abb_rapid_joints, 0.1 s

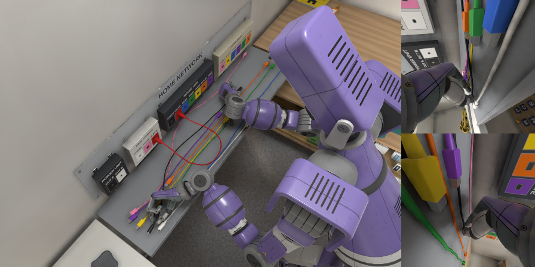R joints 48 15 -27 91 -41 -87 6, 551 -306 16, -8 -84 -54, 100 -10 1, 0, tips 15 37 124, 16 57 126, 6 43 75, -10 40 66. L joints 31 11 -12 108 -48 -82 -4, 473 345 16, -11 84 -53, -99 -13 0, 1, tips 15 -35 124, 16 -58 125, 6 -43 74, -10 -40 66. Torso joints 410. Base. Camera 100 543 1077, 35 -45 -82, -82 -58 -3
T_ROB_R: MoveAbsJ [48.4,15.1,-27.0,91.1,-40.6,-87.2,5.8], vmax, fine, tool0;
T_ROB_R: g_MoveTo 0.0;
T_ROB_R: Set_thumb [15.1,36.7,124.2];
T_ROB_R: Set_index [15.8,57.3,125.8];
T_ROB_R: Set_middle [6.1,43.5,74.7];
T_ROB_R: Set_ring [-10.0,40.3,66.5];
T_ROB_L: MoveAbsJ [31.3,11.0,-12.4,107.9,-48.4,-82.1,-4.2], vmax, fine, tool0;
T_ROB_L: g_MoveTo 0.7;
T_ROB_L: Set_thumb [15.1,-35.0,123.7];
T_ROB_L: Set_index [15.9,-58.0,124.7];
T_ROB_L: Set_middle [6.2,-43.4,74.3];
T_ROB_L: Set_ring [-9.9,-39.8,65.9];
Set_torso [409.7];
Set_base [0.0,0.0,0.0];

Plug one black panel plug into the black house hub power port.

T_ROB_R: MoveAbsJ [48.1,15.1,-27.1,90.7,-40.7,-86.7,6.4], vmax, fine, tool0;
T_ROB_R: Set_thumb [15.0,36.6,124.3];
T_ROB_R: Set_index [15.7,57.2,125.8];
T_ROB_R: Set_middle [6.1,43.6,74.8];
T_ROB_R: Set_ring [-10.0,40.0,66.1];
T_ROB_L: MoveAbsJ [31.4,12.3,-13.5,107.3,-47.4,-82.6,-2.6], vmax, fine, tool0;
T_ROB_L: g_MoveTo 0.0;
T_ROB_L: Set_thumb [15.1,-37.3,123.4];
T_ROB_L: Set_index [15.8,-56.7,124.3];
T_ROB_L: Set_middle [6.1,-43.4,73.9];
T_ROB_L: Set_ring [-9.9,-40.3,65.3];
Set_base [0.1,0.0,0.0];
